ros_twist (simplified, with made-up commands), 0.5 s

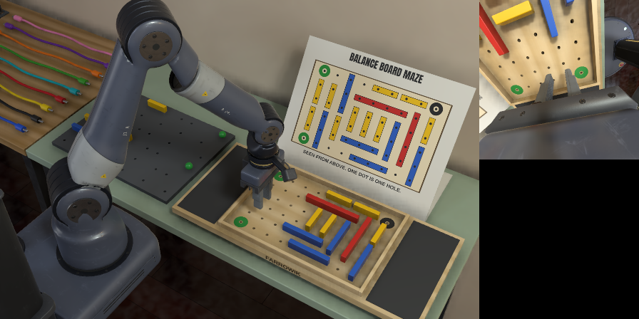R 374 -230 90, -1 0 -100, -100 0 1, 26. Base. Camera -458 -754 1130, 60 42 -68, 56 -83 -2

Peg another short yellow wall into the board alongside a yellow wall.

twist: {linear: {x: 0.024, y: 0.233, z: 0.000}, angular: {x: -0.01, y: 0.00, z: -0.01}}
gripper: {position: 0.026}
cmd_vel: {linear: {x: 0.000, y: 0.000}, angular: {z: 0.000}}
